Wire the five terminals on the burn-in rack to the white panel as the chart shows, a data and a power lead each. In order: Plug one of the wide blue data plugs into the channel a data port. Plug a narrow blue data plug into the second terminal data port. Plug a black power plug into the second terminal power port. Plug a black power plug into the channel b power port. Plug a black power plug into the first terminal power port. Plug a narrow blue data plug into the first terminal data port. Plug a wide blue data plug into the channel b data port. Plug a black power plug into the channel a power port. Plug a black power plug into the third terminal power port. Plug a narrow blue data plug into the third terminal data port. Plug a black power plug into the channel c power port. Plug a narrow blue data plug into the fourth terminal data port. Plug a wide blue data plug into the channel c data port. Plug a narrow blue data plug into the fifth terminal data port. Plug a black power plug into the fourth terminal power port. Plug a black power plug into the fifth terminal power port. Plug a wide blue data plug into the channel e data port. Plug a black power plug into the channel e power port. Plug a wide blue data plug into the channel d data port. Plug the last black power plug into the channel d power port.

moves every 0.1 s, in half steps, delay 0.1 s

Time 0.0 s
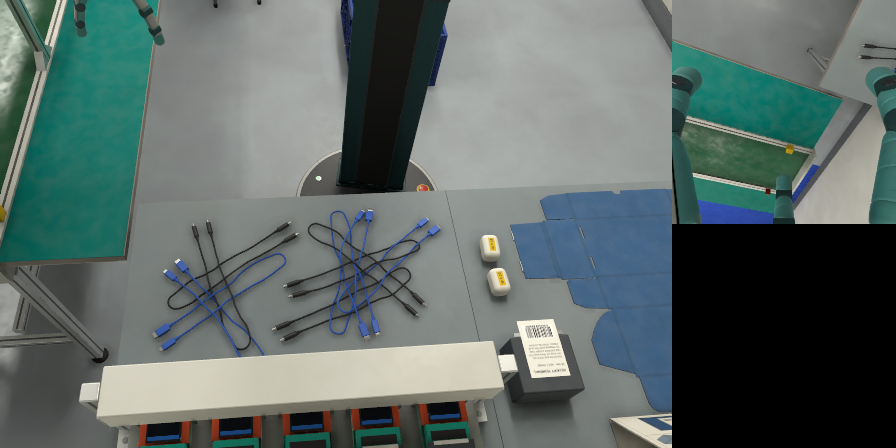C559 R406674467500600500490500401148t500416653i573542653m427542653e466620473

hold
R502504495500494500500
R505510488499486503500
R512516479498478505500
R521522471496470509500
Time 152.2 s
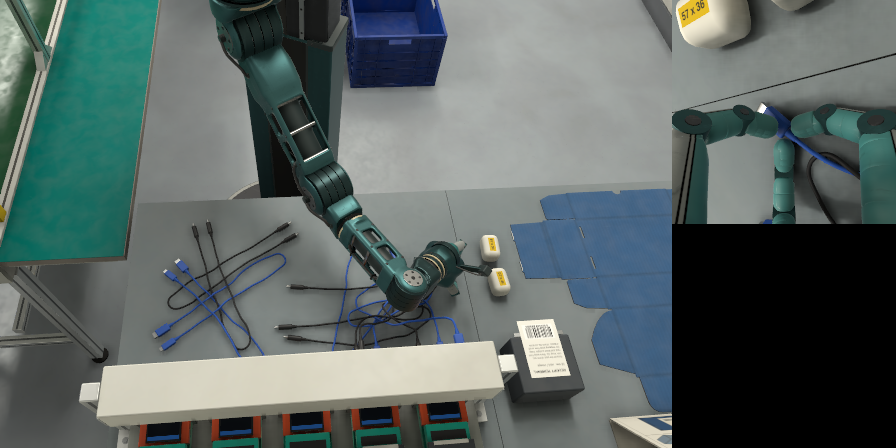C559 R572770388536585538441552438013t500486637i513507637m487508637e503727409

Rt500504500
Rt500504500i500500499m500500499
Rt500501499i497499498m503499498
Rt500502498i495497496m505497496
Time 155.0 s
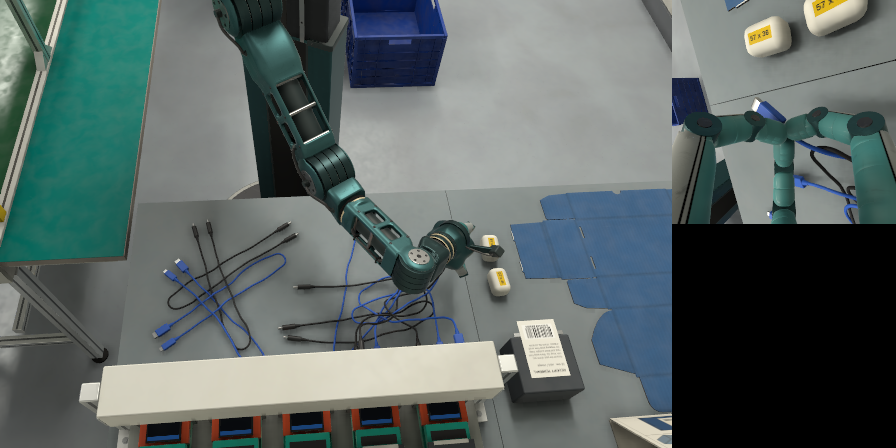C559 R572748388536585538441553439001t500494634i509505637m491505637e503710409

R500458502e500460500
R500458502e500460500
R500460502e500460500
R500460500e500458500
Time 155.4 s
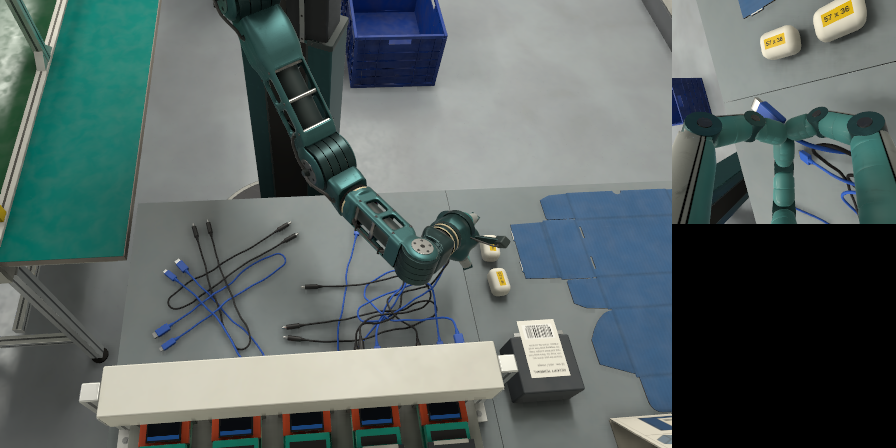C559 R572740388536585538441553439001t500494634i509505637m491505637e503703409

R500460500e500458500
R500458500e500458500
R500458500e500458500
R500460502e500458500
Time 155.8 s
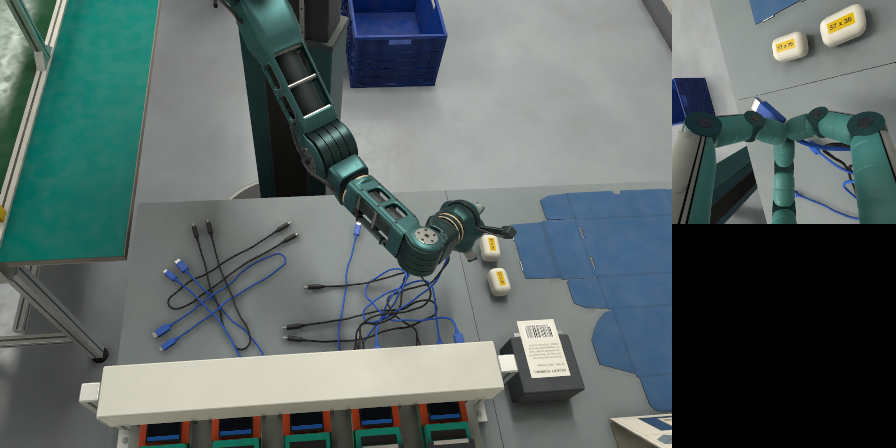C559 R572731388536585538441553439001t500494634i509505637m491505637e503694409

R500466502e500458500
R500476500e500466500
hold
hold
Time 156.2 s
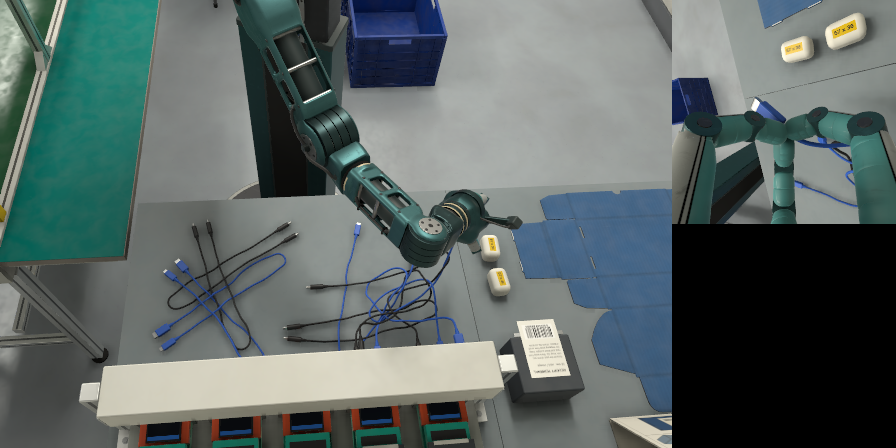C559 R572724388536585538441553439001t500494634i509505637m491505637e503685409

hold
hold
hold
R489496506498500498500
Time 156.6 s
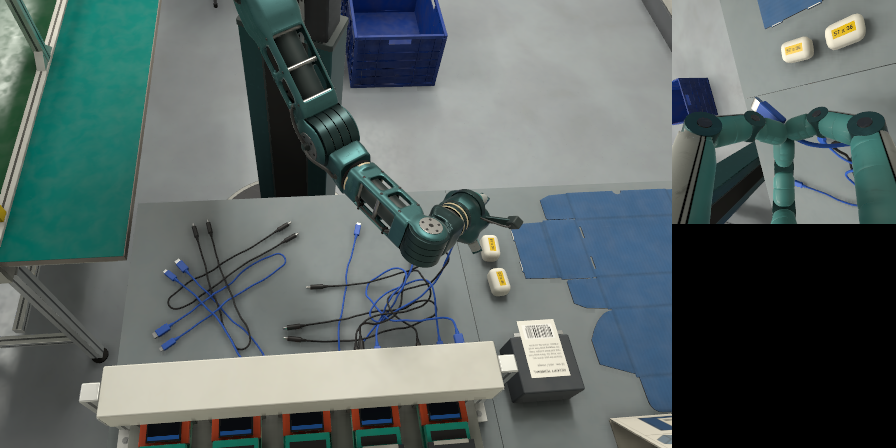C559 R572724388536585538441553439001t500494634i509505637m491505637e503686409

R478496509495502495500
R475496504488508488500
R478494497483514479500
R477496491481520475500
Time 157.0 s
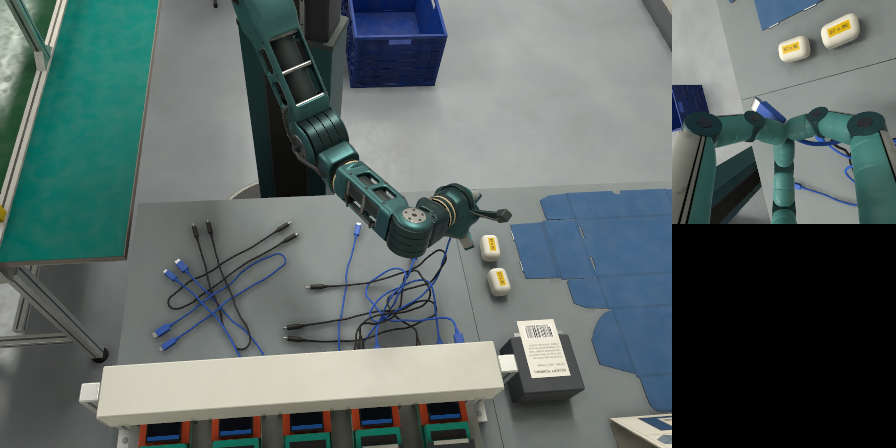C559 R569724389543585531442552437001t500494634i509505637m491505637e499692413

R477496489483524475500
R476496486489526476500
R478496485491526476500
R476498482494528475500
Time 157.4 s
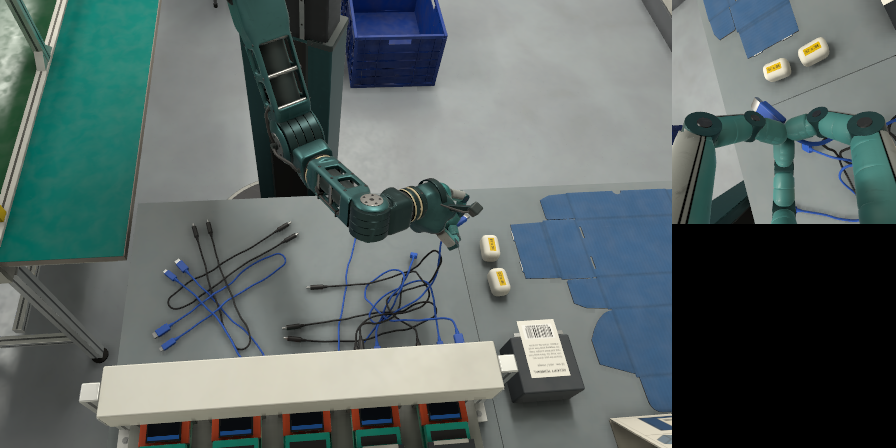C559 R564722385564576511441557443001t500494634i509505637m491505637e486705425

R478498483498530475500
R478498485499530478500
R478498485499530480500
R478498485501532480500
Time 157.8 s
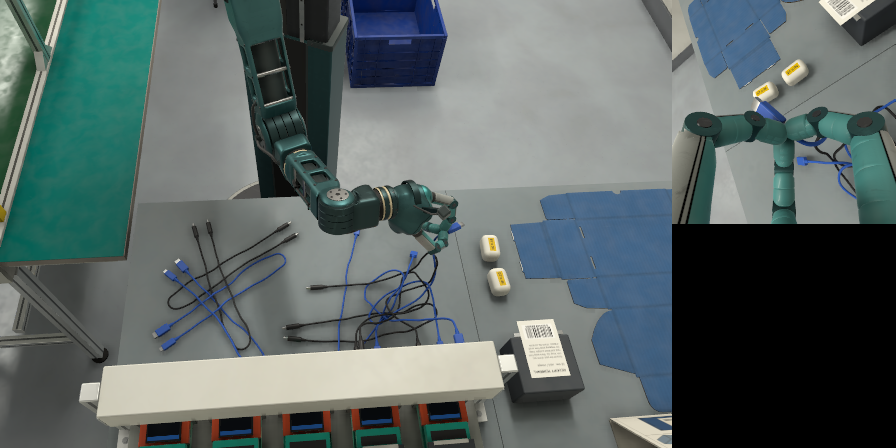C559 R559722381576565494440566455001t500494634i509505637m491505637e478711435

R480498483501532480500
R480498483503532480500
R480498483503532480500
R478498485503532480500
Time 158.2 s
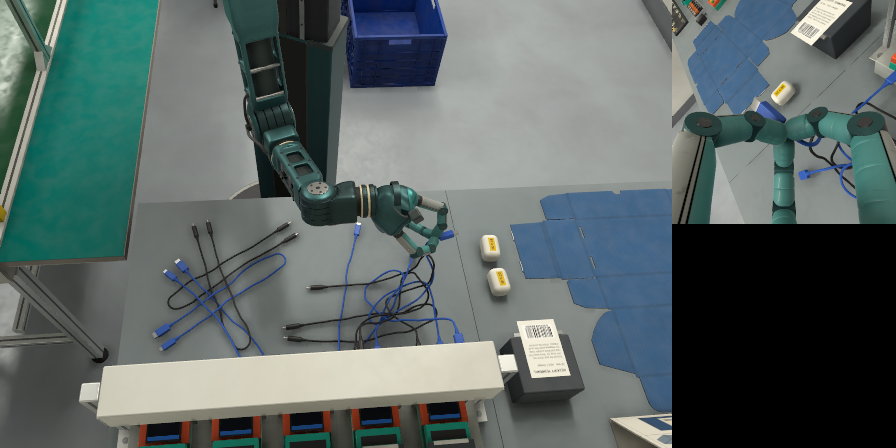C559 R555721377581553476442576471001t500494634i509505637m491505637e473715445

R478496485503534482500
R480496483505534482500
R480496483505534482500
R478496483506534485500
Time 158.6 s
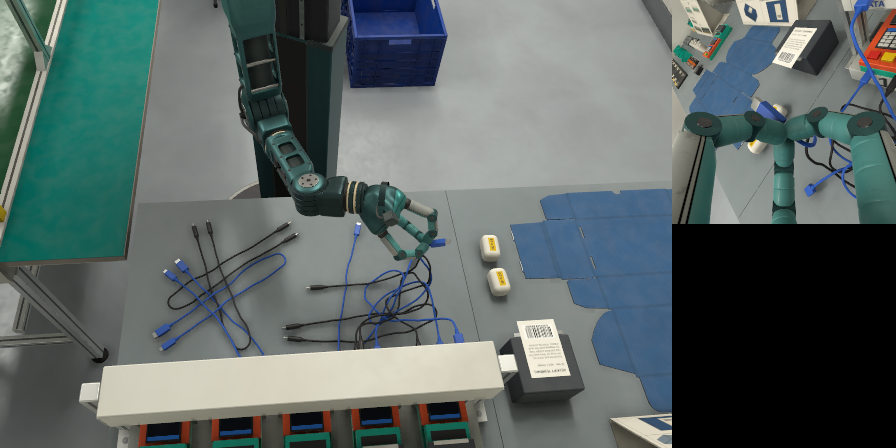C559 R551720372579544458447584488001t500494634i509505637m491505637e469717455

R479496481506534487500
R479496481506534487500
R479496481506536489500
R479494481508536489500
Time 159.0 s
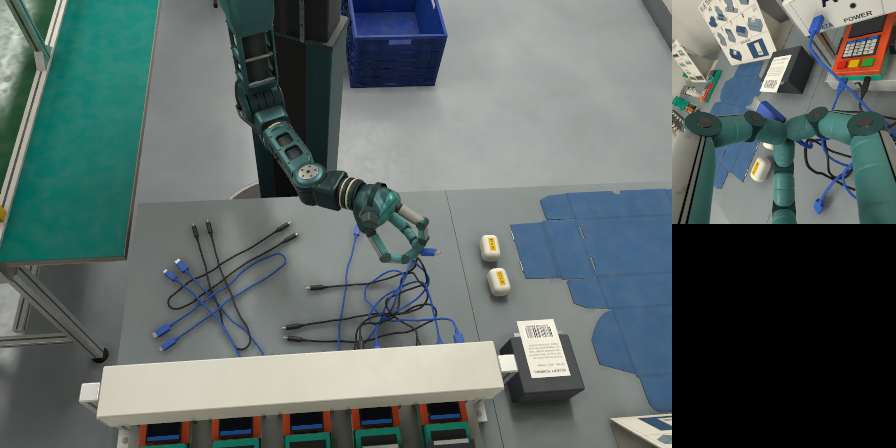C559 R546719368570539440454589505001t500494634i509505637m491505637e466717461

R477494478510536489500
R475494476511536492500
R475496476513536494500
R476494474513534494500
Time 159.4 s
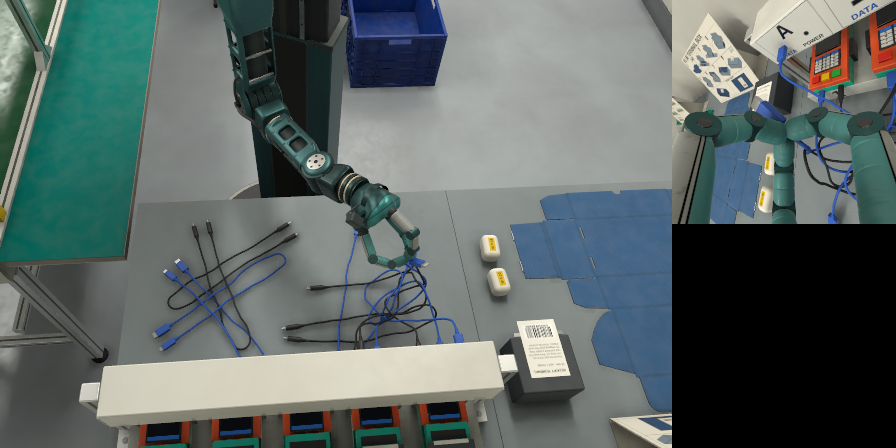C559 R541718363557540428463590521001t500494634i509505637m491505637e465717463

R476494472513534494500
R476496472517534496500
R476498472519534497500
R478502470520532499500
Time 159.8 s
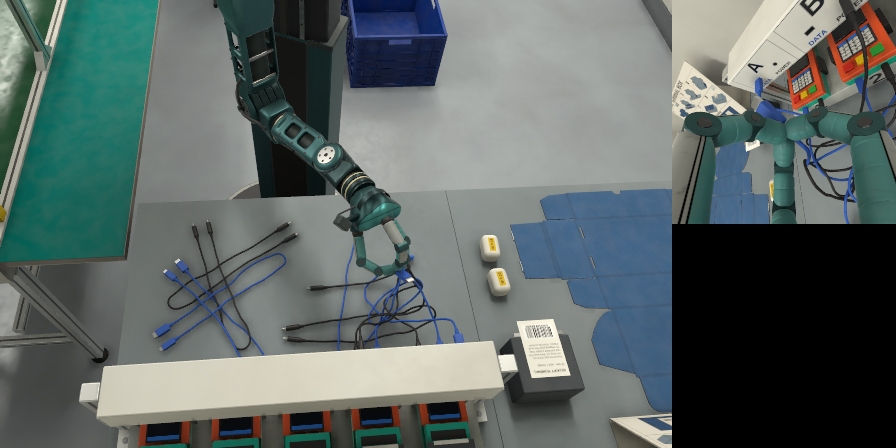C559 R535717357540547421474588539001t500494634i509505637m491505637e467717461

R478504468522530499500
R485512467524528502500
R489518468526528504500
R497524467527526506500
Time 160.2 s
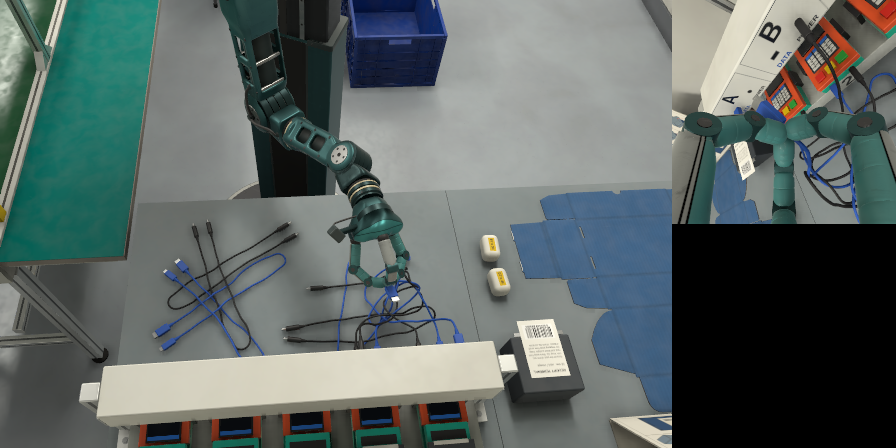C559 R530720350521561424486579560001t500494634i509505637m491505637e475716452

R503528468529522506500
R503526466527520508500
R503520464523518507500
R504516460516510504500
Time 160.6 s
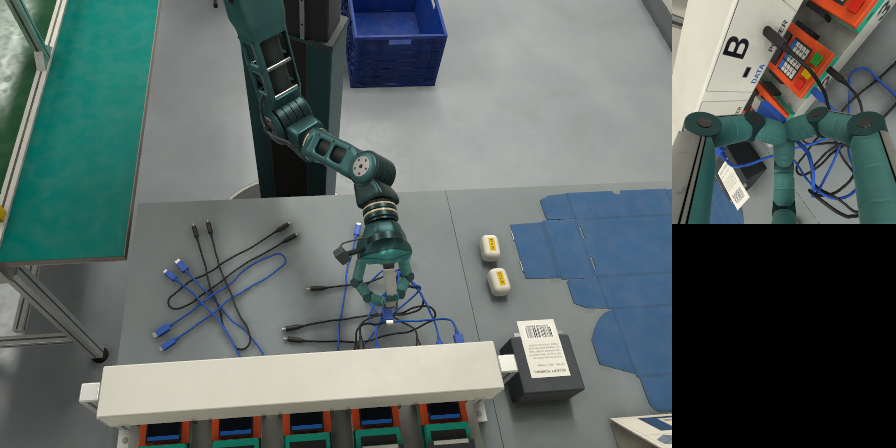C559 R530726343506576435493565576001t500494634i509505637m491505637e484712441

R504512458
R500506474
hold
hold
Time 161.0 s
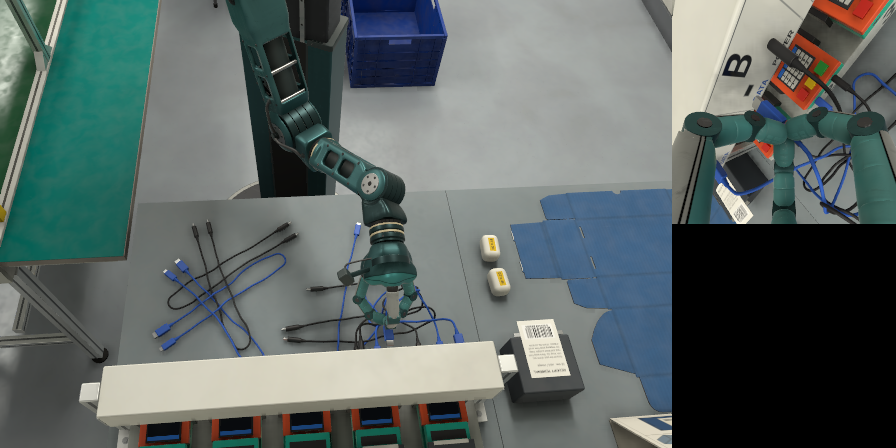C559 R531728337505578438493563578001t500494634i509505637m491505637e487710437

hold
R498498490
R495498479
R497500481
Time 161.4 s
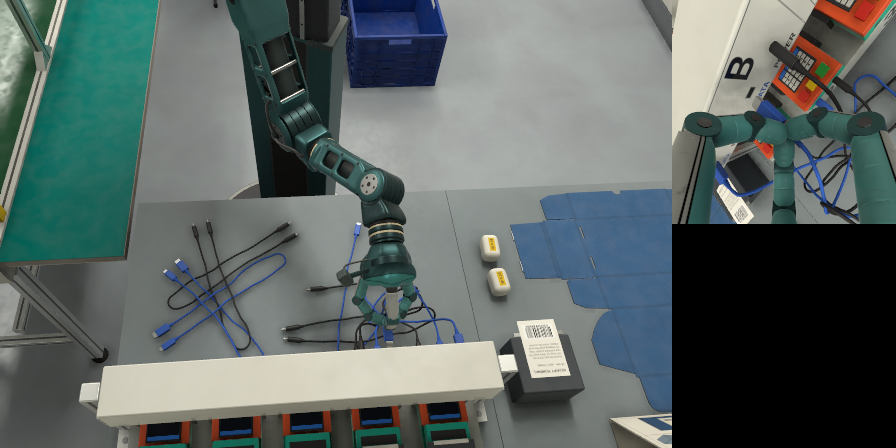C559 R530728336505578437493563578001t500494634i509505637m491505637e487710436

R501504490
R505504497
R505506497
R505506497
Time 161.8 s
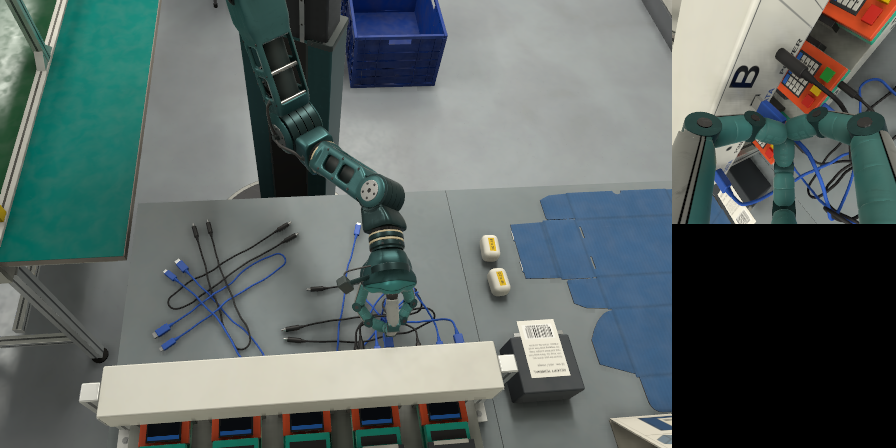C559 R531729334505578437493563578001t500494634i509505637m491505637e487709434

R503504496
R501502494
R499498494
R499494492
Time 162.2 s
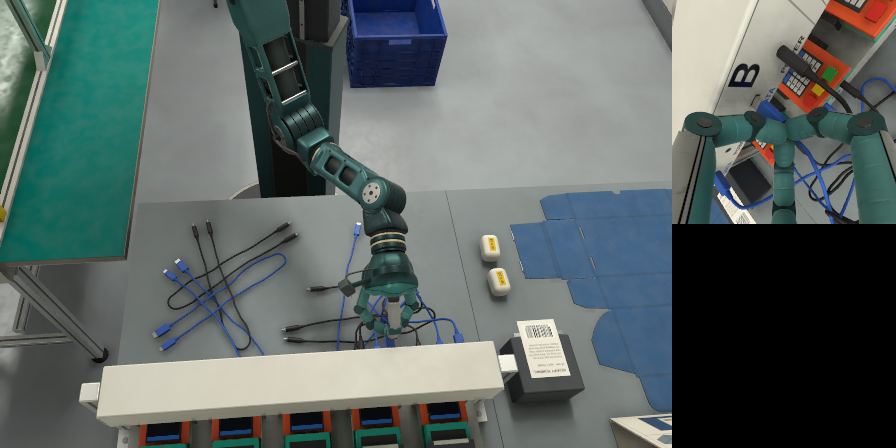C559 R531729333505578438493563578001t500494634i509505637m491505637e488709434

R499494490
hold
hold
hold
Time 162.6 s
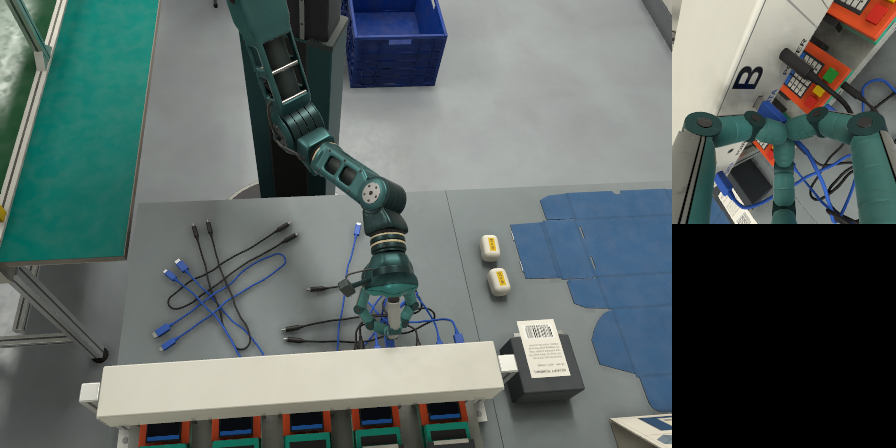C559 R531729333505578438493563578001t500494634i509505637m491505637e488708433

R500496488499500496500
R498494486499500492500
R497494481500500488500
R497496479502500486500
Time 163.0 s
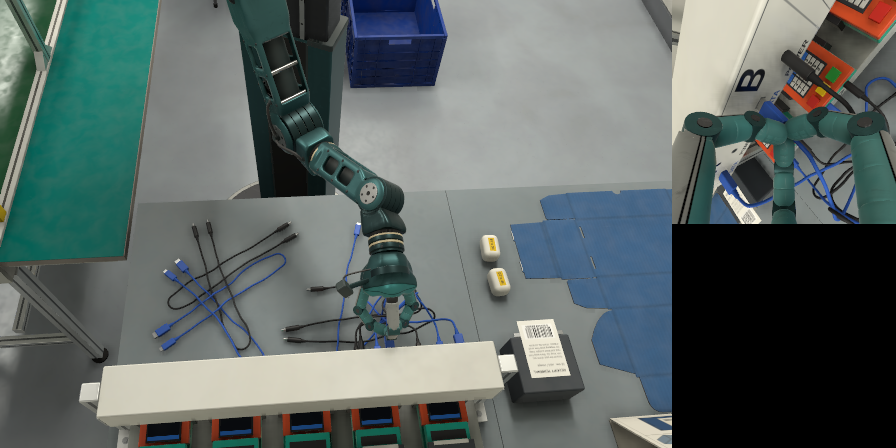C559 R531728332509578438497563578001t500494634i509505637m491505637e487709433

R499498480502500488500
R499500480499500492500
R501500480498500502500
R503500482498500512500
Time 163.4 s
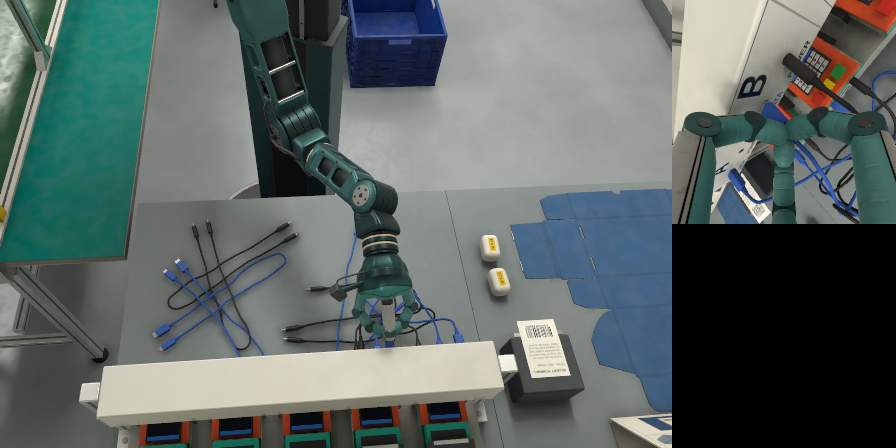C559 R531728331513577438499563578001t500494634i509505637m491505636e487709432

R504502488498500516500
R503504496498500514500
R502504502499500508500
R501504506
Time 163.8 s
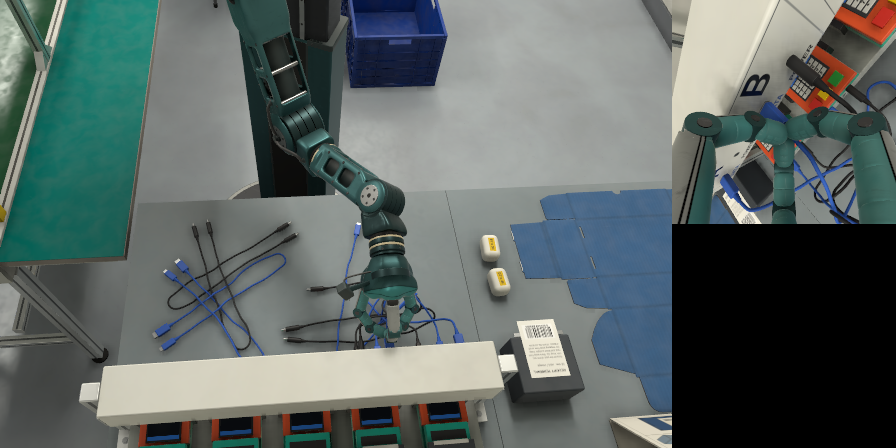C559 R531728331505578437494563577001t500494634i509505637m491505637e488708433

hold
hold
hold
hold
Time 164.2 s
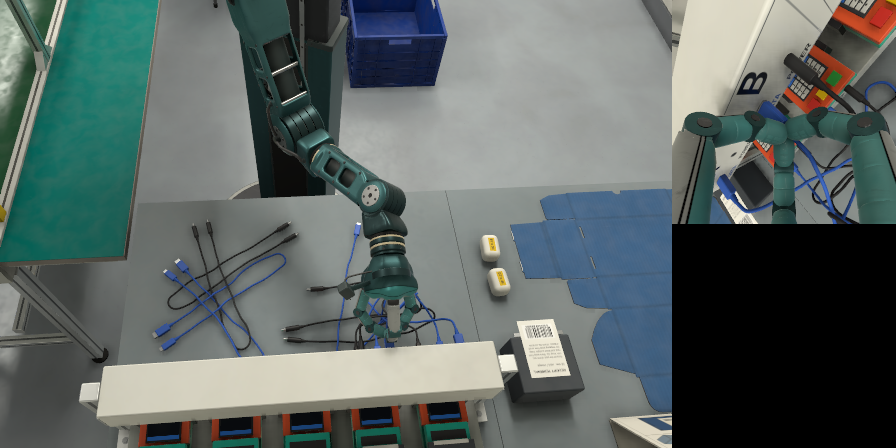C559 R531729331505578437494563577001t500494634i509505637m491505637e488708433

Rt500498500i496497495m504498495
R499494508t500489502i505503498m495503498
R498486514t500484504i510506500m490506500
R499472522t500487502i511507501m489506501
R498466526i508504501
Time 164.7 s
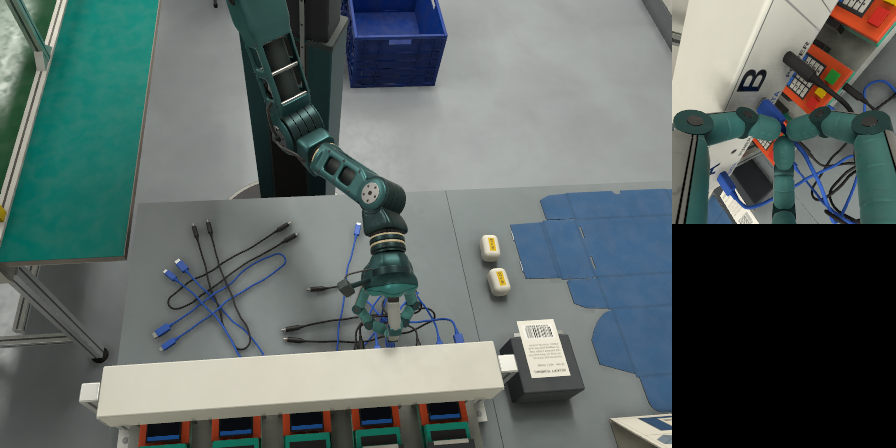C559 R531728332505578437493563577012t500485636i512507635m488507635e488709434

R497478518i503502500m497502500
R499492506
hold
hold
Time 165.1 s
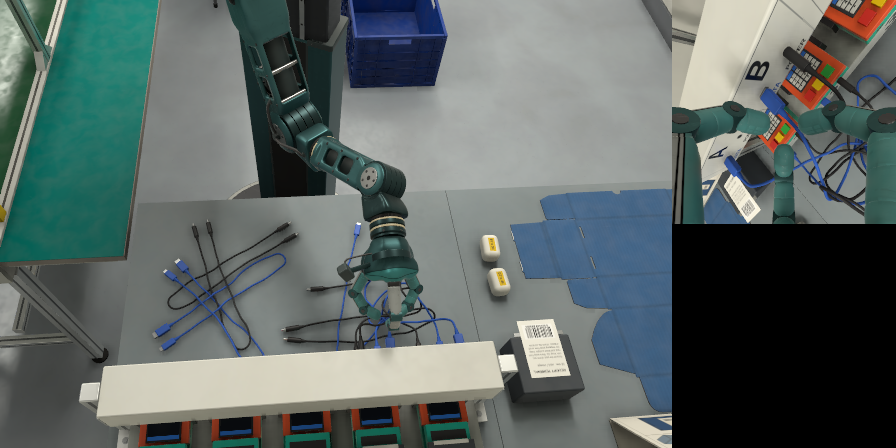C559 R531723336506578437493563577028t500478636i519511636m481511636e487709435

R503516490t500503500i498499500m502499500
R507530481t500502499i498499499m502499499
R505530479500502500500t500505498i495497497m505497497
R503522482t500500499i499500500m501500500
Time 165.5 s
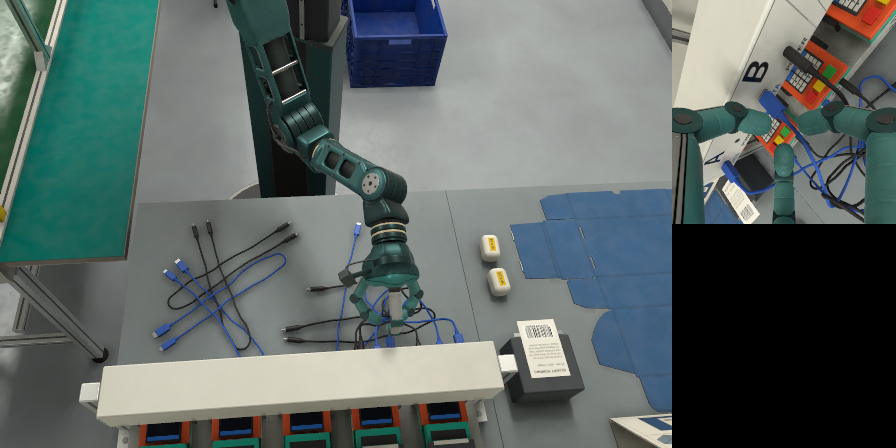C559 R532727334505578437494563577024t500480636i518510636m482510636e488709434

R502512488500500500500t500502499i497498499m503498499
R499506494t500499502i501500502m500500502
Rt500501500i498499499m502499499
Rt500499501i501501501m499501501
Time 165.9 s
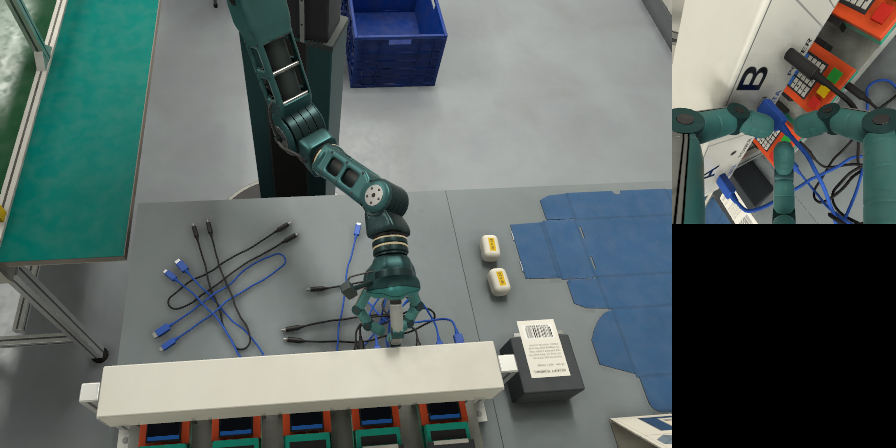C559 R532729331505578437494563578020t500481636i516509636m484509636e489708433

hold
hold
Rt500505501i497498501m503498501
hold
Rt500505500i496498500m504498500
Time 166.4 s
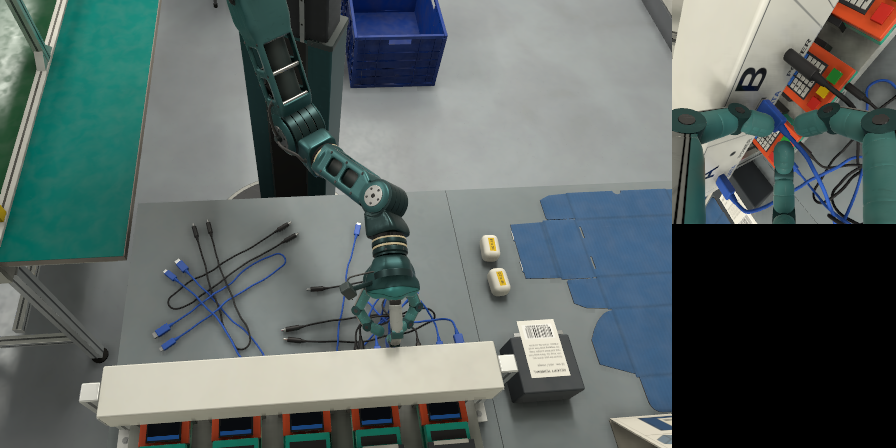C559 R532729331505578437494563577016t500484637i514508637m486508637e489708433

Ri495497500m504497500
Rt500499500m504497500
Ri496497500m504498500
Ri495497500m505497500
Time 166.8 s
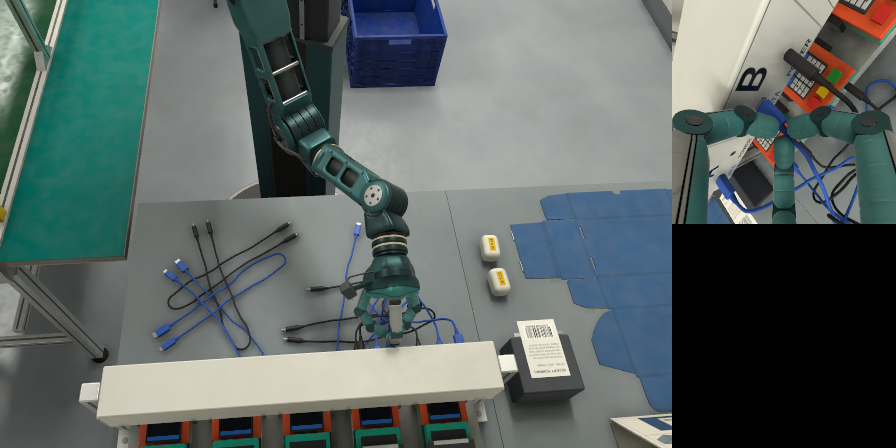C559 R532729331505578437494563577009t500486637i510506637m490506637e489708433

Ri495497500
Rt500502499i498499498m502499498
R500500498t500506497i494497495m506497495
Rt500508496i491495492m510494492
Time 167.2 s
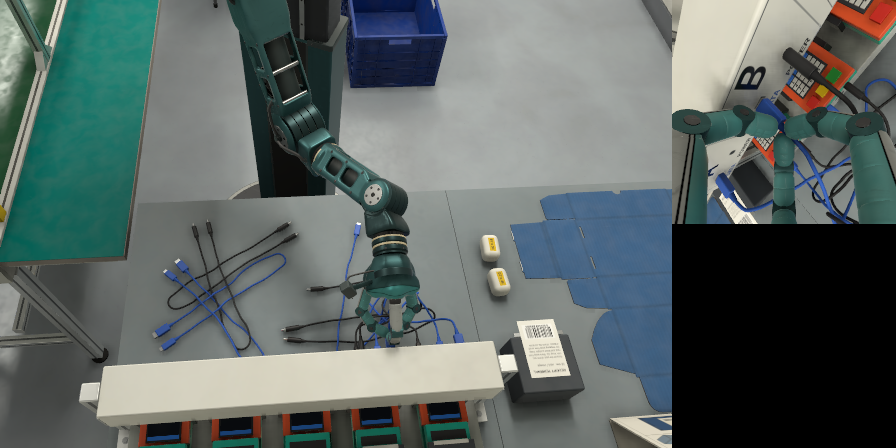C559 R532729332505578437494563578006t500487636i508505637m491505637e489708433

Rt500507496i490494492m511494492
Rt500503498i492496494m508495494
Rt500499502i495497497m505497497
Rt500499502
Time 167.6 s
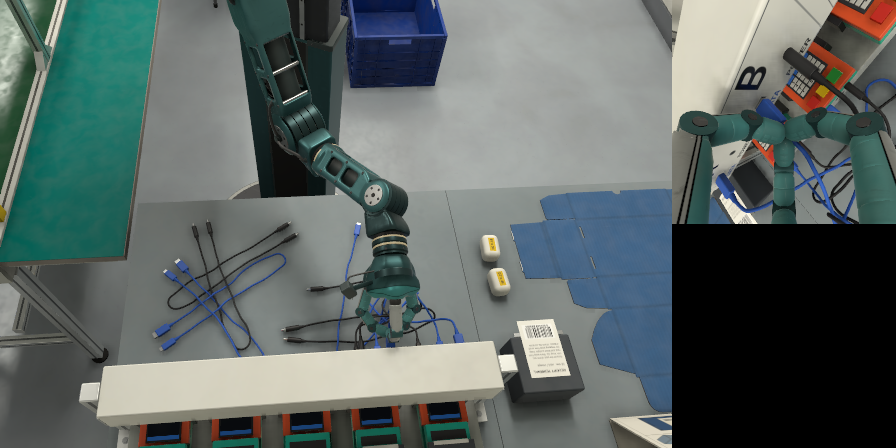C559 R532729332505578437494563577002t500492633i508505637m491505637e489708433

hold
Rm506497496
Ri494497496
hold
R499500496
R497496491
R496494489
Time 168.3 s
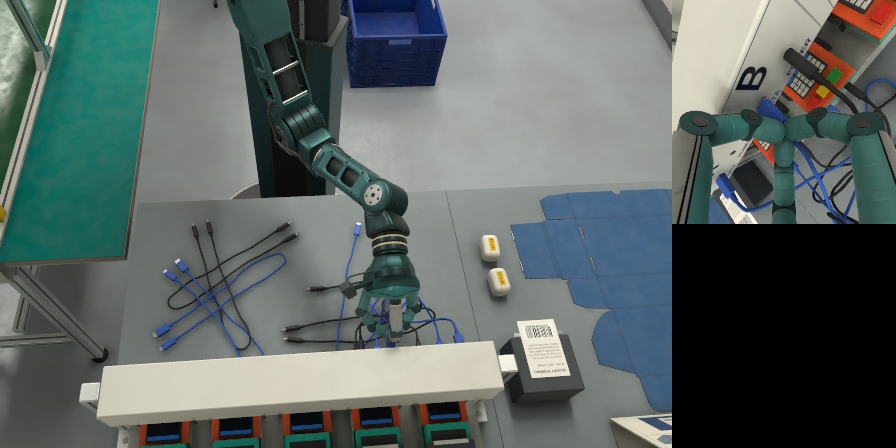C559 R532729331505578437494563578002t500491634i508505637m491505637e489708433

hold
hold
Rt500501500i493496496m507496496
Rt500501499i493496495m508496495
R501500494499500506500t500502499i492495495m508495495
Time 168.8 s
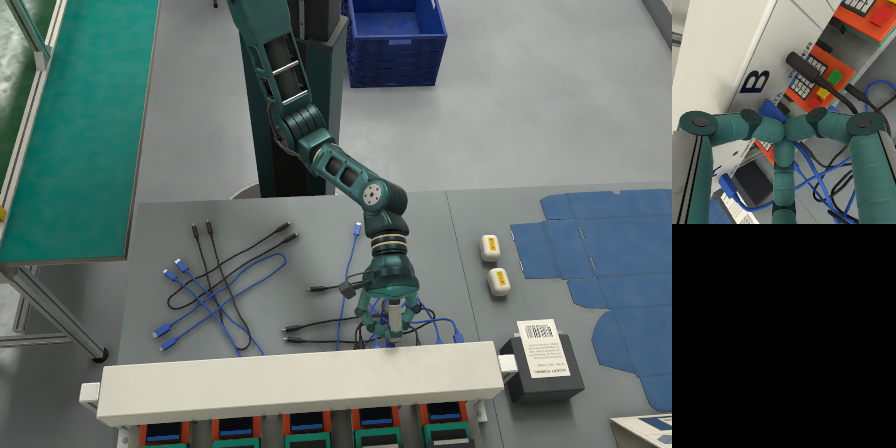C559 R532728331505578437494563578002t500491634i508505637m491505637e489708432

R501500496499500518500i491495494m509495494
R501500494499500522500i491495493m510494493
R502502488497500518500t500503499i490494493
R503500482499500510500t500500501i493496496m507496496
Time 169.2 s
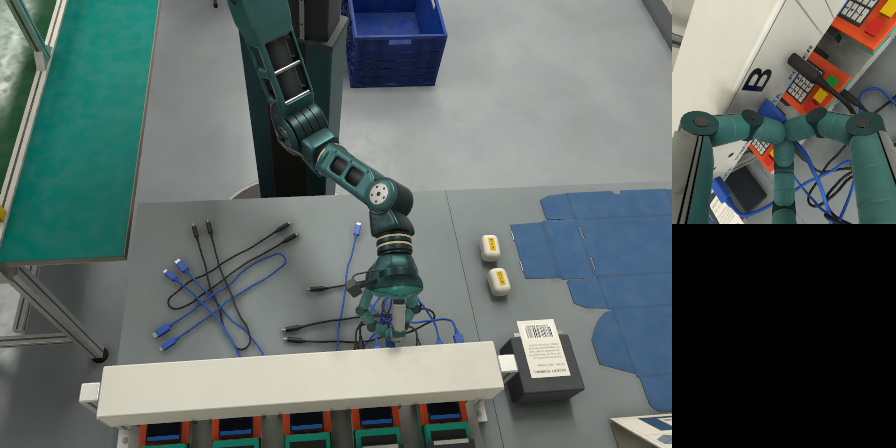C559 R531728331496577437487562577001t500492634i508505637m491505637e491707431

R501500480
R499500480500500498500t500501500i492495495m508495495
R499500480499500492500i491495494m509495494
R501498482500500484500t500501499
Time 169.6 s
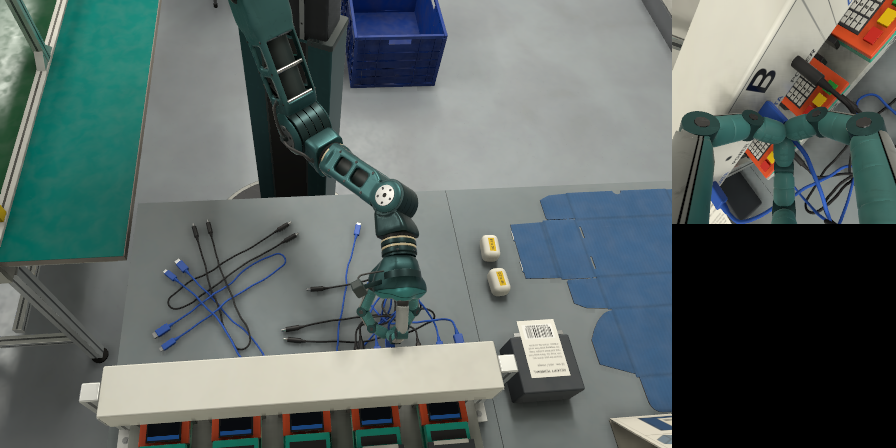C559 R531728330495577437486562577002t500493634i508505637m491505637e491706431

R501500482501500480500t500502499i490494493m510494493
R501500482501500478500i489494493m511494493
R499500482501500478500t500503498i488493492m511493492
R501498482501500478500m512493491
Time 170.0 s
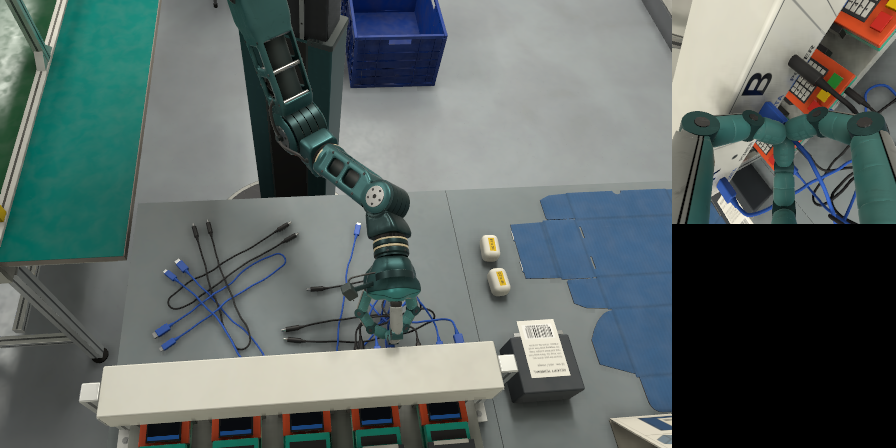C559 R531729330504578438493563578002t500493633i509505636m491505637e489707431

R501498482501500480500
R501498482500500486500
hold
R503498482500500502500
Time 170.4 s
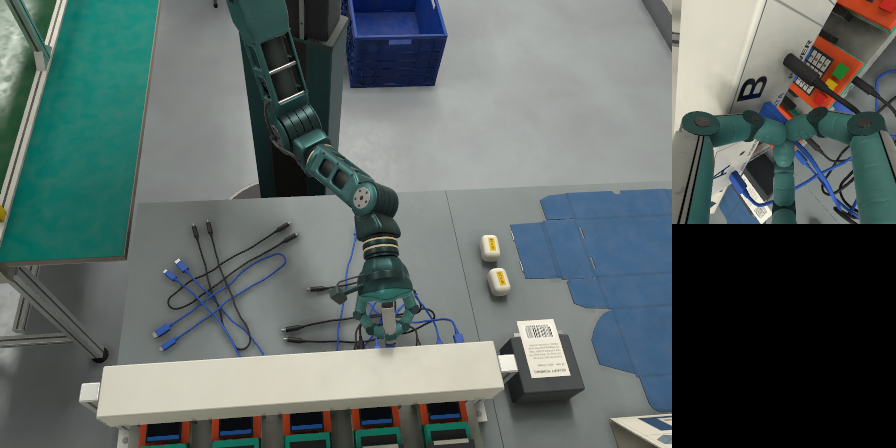C559 R531728330515577439502562578001t500493633i508505636m491505637e487708432

R503498482498500514500
R504498486497500520500
R503500492497500518500
R500500498499500510500i487493491
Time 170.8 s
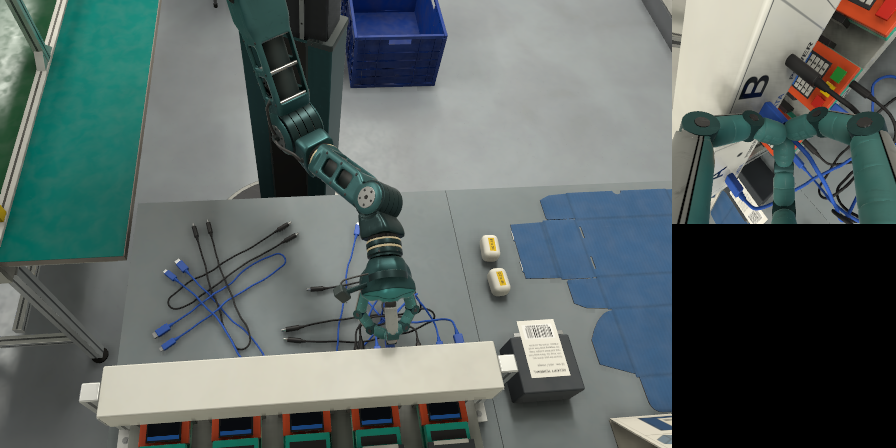C559 R531728330507578438496563578001t500493633i509505637m491505637e489708432

R499500504
R499500506500500502500
hold
R499498504m512493491
